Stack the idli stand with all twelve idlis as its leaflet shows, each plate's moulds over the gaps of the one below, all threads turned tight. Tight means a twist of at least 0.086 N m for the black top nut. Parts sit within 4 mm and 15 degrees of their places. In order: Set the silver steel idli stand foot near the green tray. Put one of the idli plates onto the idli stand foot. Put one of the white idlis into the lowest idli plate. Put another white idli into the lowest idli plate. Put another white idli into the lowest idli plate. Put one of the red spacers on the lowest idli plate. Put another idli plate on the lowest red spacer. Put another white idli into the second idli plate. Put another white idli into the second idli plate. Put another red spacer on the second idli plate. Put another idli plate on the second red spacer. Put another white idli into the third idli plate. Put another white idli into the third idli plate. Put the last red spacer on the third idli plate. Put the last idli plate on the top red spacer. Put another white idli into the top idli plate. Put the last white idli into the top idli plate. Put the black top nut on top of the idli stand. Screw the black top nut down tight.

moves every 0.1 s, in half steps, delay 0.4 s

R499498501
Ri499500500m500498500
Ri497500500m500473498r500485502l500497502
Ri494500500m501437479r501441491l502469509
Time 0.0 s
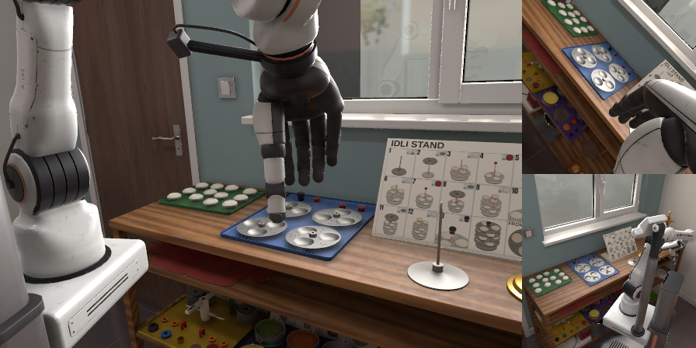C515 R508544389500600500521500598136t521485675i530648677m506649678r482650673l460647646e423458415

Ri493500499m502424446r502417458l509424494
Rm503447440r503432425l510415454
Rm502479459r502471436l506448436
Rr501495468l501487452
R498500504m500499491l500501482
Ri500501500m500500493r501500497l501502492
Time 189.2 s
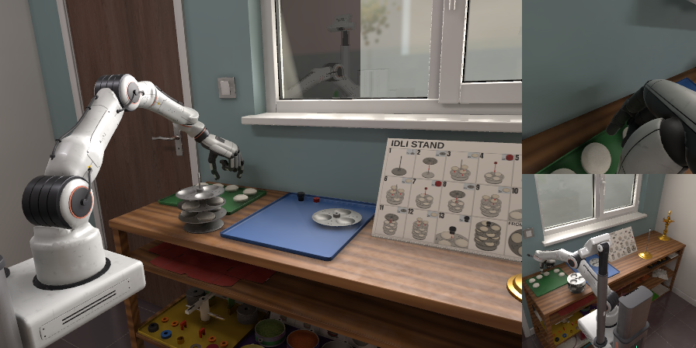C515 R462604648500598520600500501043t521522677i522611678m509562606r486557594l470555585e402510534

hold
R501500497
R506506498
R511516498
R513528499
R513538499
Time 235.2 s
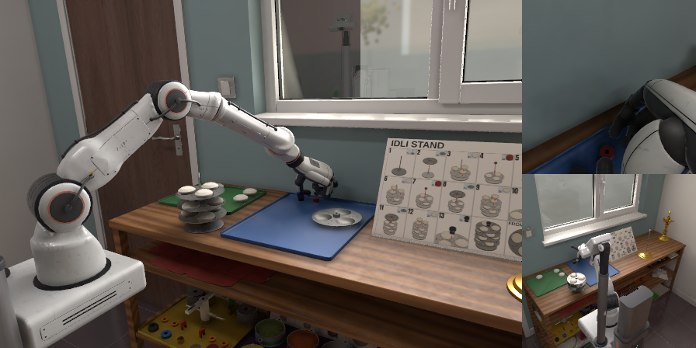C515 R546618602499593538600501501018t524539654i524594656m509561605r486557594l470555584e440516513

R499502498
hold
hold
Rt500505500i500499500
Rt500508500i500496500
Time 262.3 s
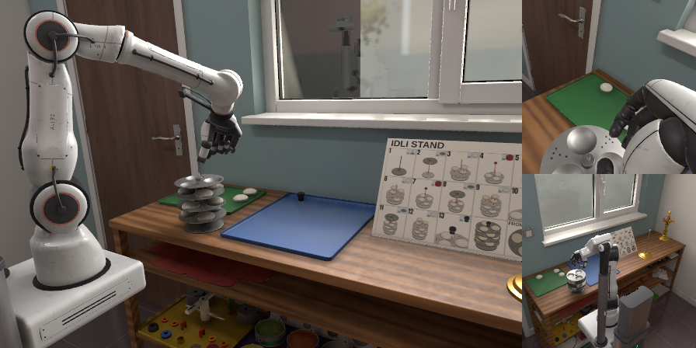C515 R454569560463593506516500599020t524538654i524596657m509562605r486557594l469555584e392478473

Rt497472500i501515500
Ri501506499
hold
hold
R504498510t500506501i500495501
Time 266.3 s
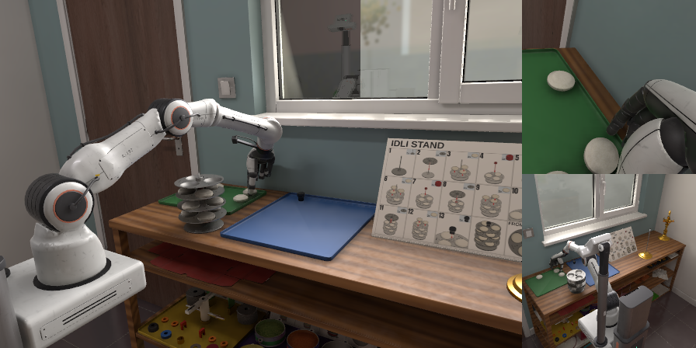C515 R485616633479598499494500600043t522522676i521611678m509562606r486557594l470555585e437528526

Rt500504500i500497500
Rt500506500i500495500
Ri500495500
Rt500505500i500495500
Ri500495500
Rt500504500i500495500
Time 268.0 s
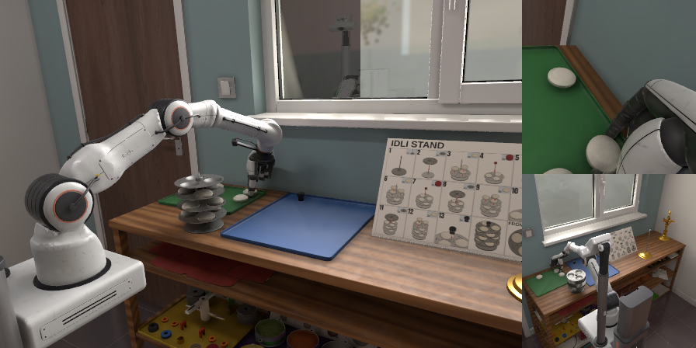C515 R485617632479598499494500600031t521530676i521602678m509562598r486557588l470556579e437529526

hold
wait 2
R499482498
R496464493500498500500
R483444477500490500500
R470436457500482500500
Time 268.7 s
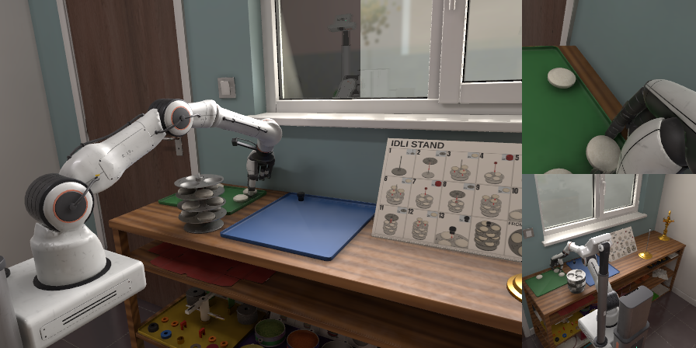C515 R485617632479598499494500600030t521531676i521602678m509563595r486559584l469558576e437529526

R462432444500474500500
R456436438498466501500
R455440436498464501500
R455442434497464502500
R454444432497462502500
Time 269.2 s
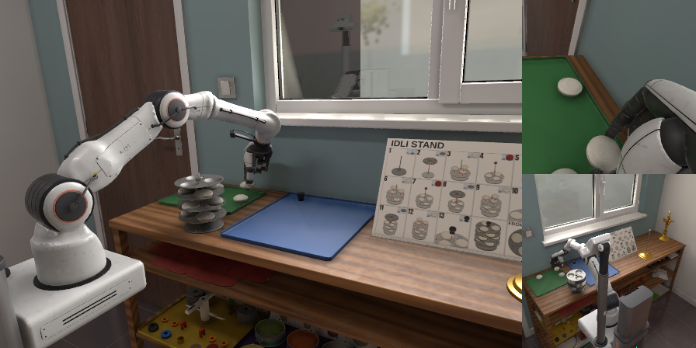C515 R482607628480598498487499599029t521531676i521601678m509563595r486559584l469558576e435521523

R453446433497462502500
R452446431495464503500
R452448431495464503500
R451452430495464503500
R448454429495464503500
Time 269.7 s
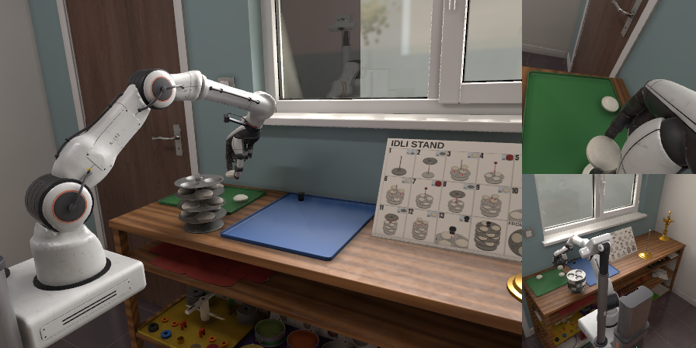C515 R470591611483598493456499590029t521532676i521601678m509563595r486559584l469558576e429507515

R447456427495462503500
R447460424495462503500
R447470424495464503500
R449478428495468503500
R460486445495476503500
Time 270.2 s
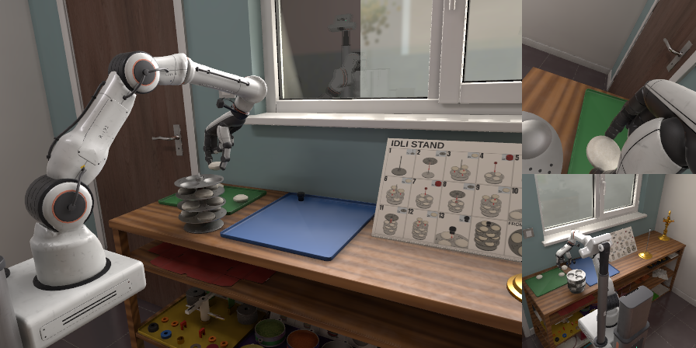C515 R458579594487598488432500573029t521532676i521601678m509563595r486559584l469558576e421497507

R475492464495484503500
R487498483495490503500
hold
hold
hold
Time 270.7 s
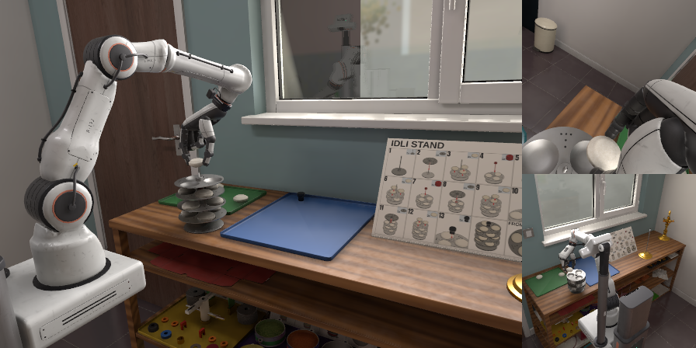C515 R444570573492598483411501546029t521532676i521601678m509563595r486559584l469558576e412488499

hold
hold
R500506496
R498516497
R498528497
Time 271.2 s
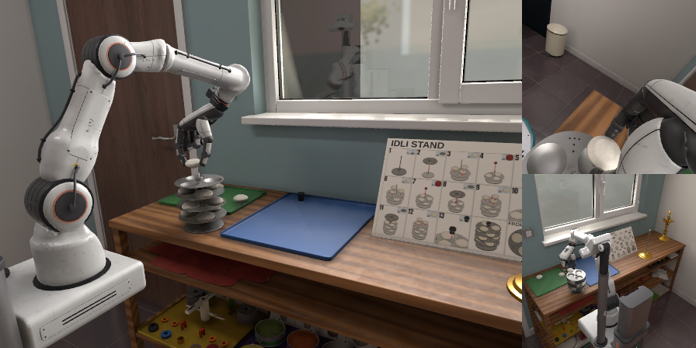C515 R443570571492598481409500542029t521532676i521601678m509563595r486559584l469558576e411488499

R499534498
R499528498
R499518498
hold
R501502497
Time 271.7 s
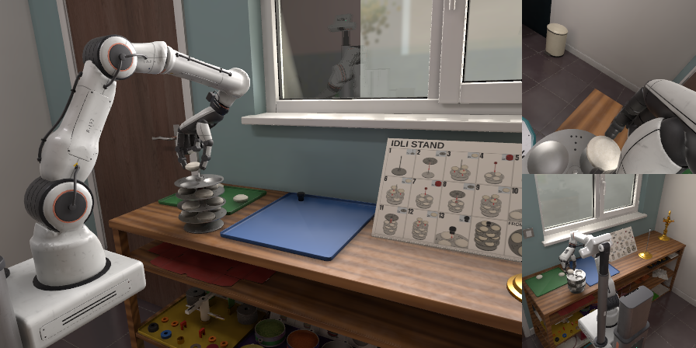C515 R442574571491598481409500542029t521532676i521601678m509563595r486559584l469558576e412489500

hold
hold
Rr500500499
Rt500501500i500499500r500500499
Rt500499500i500501500r500500501
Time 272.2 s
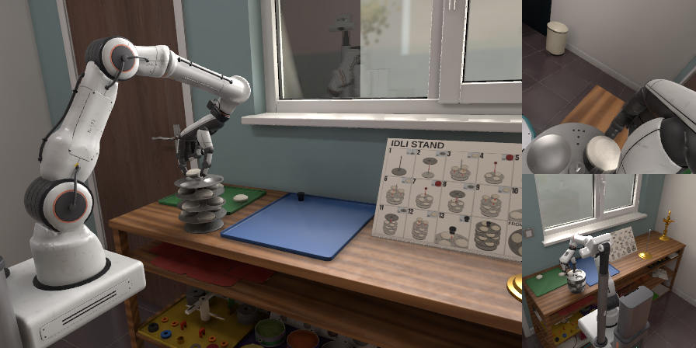C515 R442579571491598481409500542029t521532676i521601678m509563595r486559584l469558576e413489500

Rt500498500i500502500r500500501
Rt500498500i500502500
Rt500497500i500502500
Rt500492500i500508500m500499504r500500503l500499502
R498498497m500499507r500498504
Rm500500508r500497505l500499502
Rm500500506r500498504l500500502
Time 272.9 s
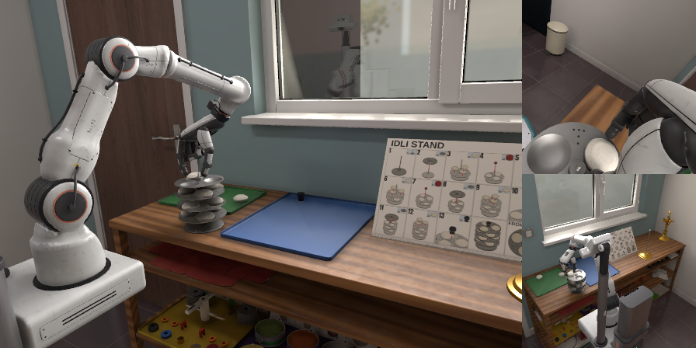C515 R443579571491598481409500542032t521530676i521603678m509563595r486559585l469558576e413489500

R499494498r500500503l501500502
R499480498m500500502r500500502l501500502
R503468501500502500500r500501502l501500502
R518470517500514500500r500501502l500500502
R531480535500526500500l500500502
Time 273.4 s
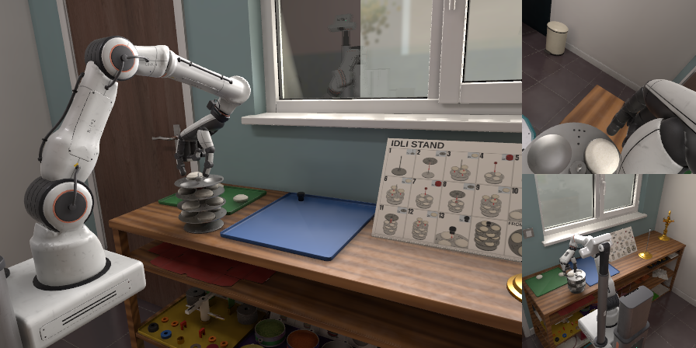C515 R442579571491598481409500542043t521522676i521611678m509562604r486556591l469557579e413489500

R538492542500532500500l500500502
R538502542502536499500
R538508542502538499500l501499502
R536514541502538499500
R536518541503538498500
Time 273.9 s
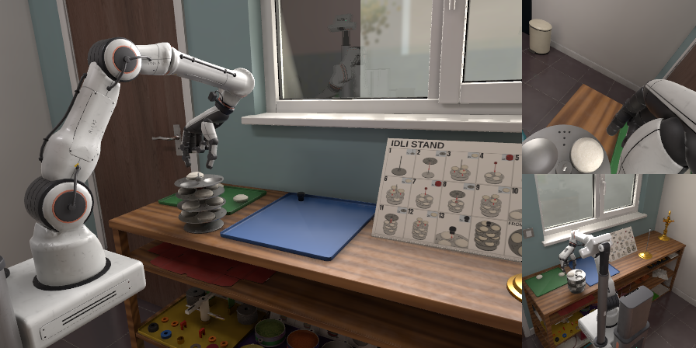C515 R446573575489598482414500551043t521522676i521611678m509562605r486557593l469556582e414490501

R535522537503536498500
R534524535503538498500
R532528536503538498500
R531532535505538497500
R530536533505538497500
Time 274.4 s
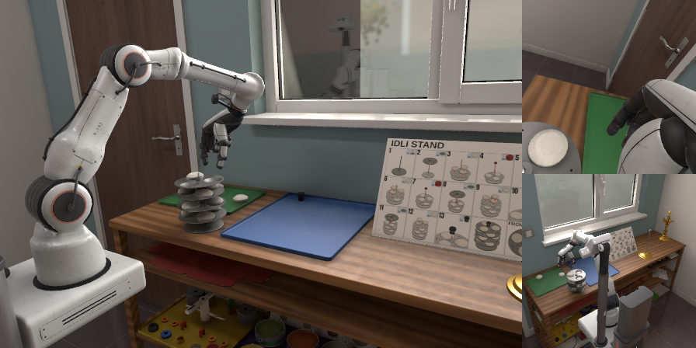C515 R456576587483597485437501577043t521522676i521611678m509562605r486557594l470555584e419494503

R529536531503538498500
R529538531502538496500
R527540531502538496500
R524542527503538498500
R523544525503538498500
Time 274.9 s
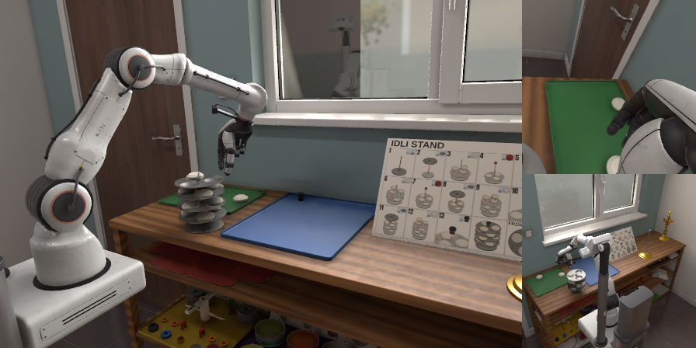C515 R465585599479598493470501595043t521522676i521611678m509562605r486557594l470555585e421495504

R522546524502540496500
R518548521502538496500
R514548515502536496500
R507538507501528497500
R501524502501518497500
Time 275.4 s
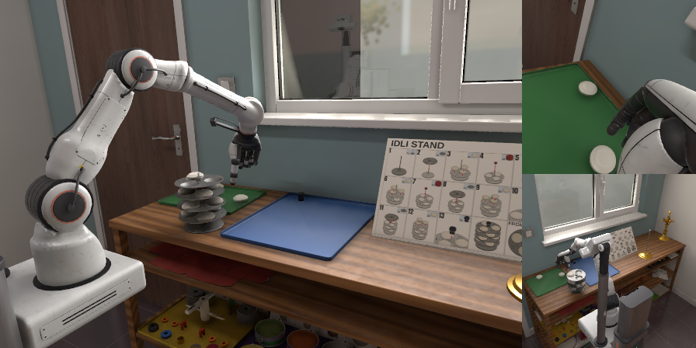C515 R473597607478597500505501600043t521522676i521611678m509562605r486557594l470555585e422496506

R499512498
hold
R499498498502502499500
hold
hold
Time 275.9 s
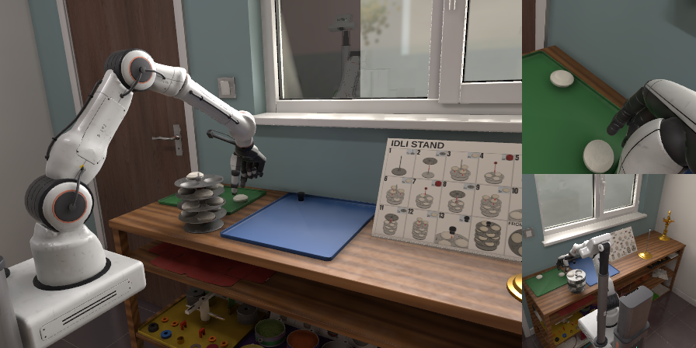C515 R475607611479598506530501595043t521522676i521611678m509562605r486557594l470555585e420496507

hold
hold
R504508510
R506520517
R504532514
R500534504
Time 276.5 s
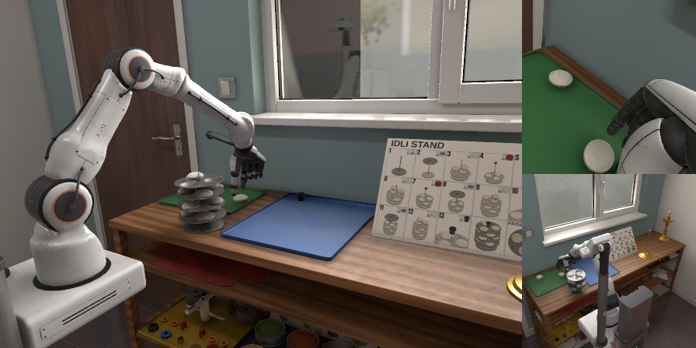C515 R475607611480598506531500595043t521522676i521611678m509562605r486557594l470555585e420496507

R500530500
R499524498
R499514498
hold
hold
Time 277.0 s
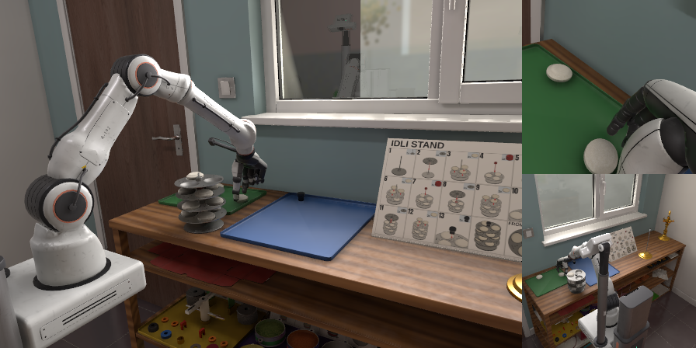C515 R476614613480598506531501595043t521522676i521611678m509562605r486557594l470555585e423500510

Rt500503500i500497500
Rt500505500i500495500
Rt500505500i500495500
Rt500504500i500495500
Rt500504500i500495500
Ri500495500
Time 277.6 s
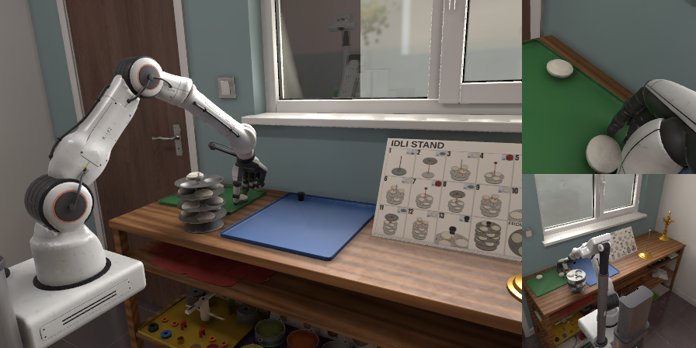C515 R476617613480598506531500595041t521523676i521609678m509562605r486557594l470555585e423501511

Rt500499500i500499500
Rt500502500i500496499m500500499r500500499l500500499
Rt501504500i501495499m500500496r500500496l500500496
Rt501506500m500500495
Rm500500495r500500496l501501496
Rt500505499m500500495r500500496l501501496
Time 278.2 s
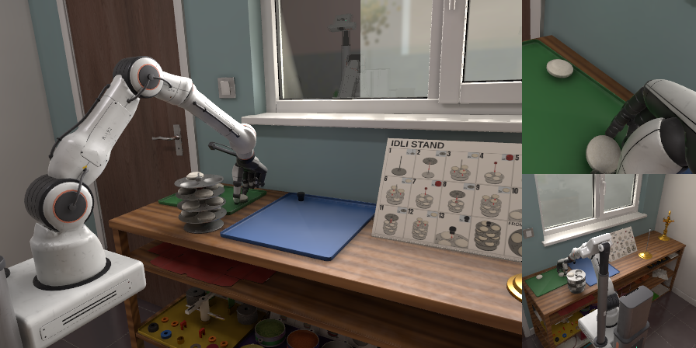C515 R476617613480598506531500595033t521528676i521604678m509562605r486557594l470555585e423501511

Ri500495499m500500496r500500496
R499496498m500501496r500501497l500501497
R499482498
R498462497r499502498
R494442487499510498500
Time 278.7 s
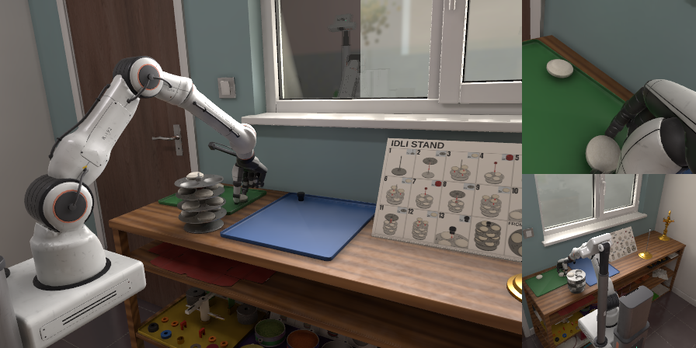C515 R476617613480598506531500595031t522529677i522602678m509562599r486557589l470556580e423501511

R488432477499520498500
R483430473500528500500
R483434470500534500500
R483436470500538500500
R482438469498538501500
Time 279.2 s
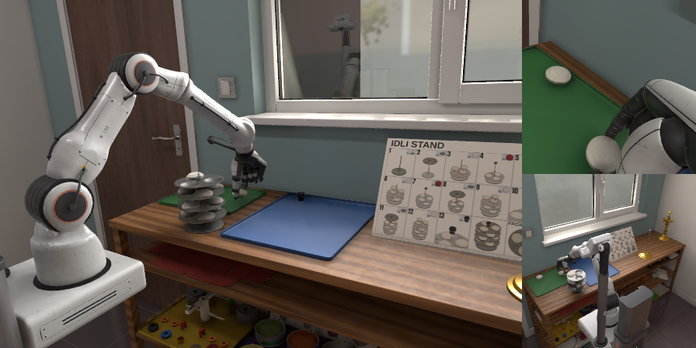C515 R476612613480598507532500595031t522530676i521601677m509563594r486559584l470557576e420497508

R481442467497536499500
R482448464497534499500t500504500
R478452462497532499500
R477456456497532499500
R472458452497534499500
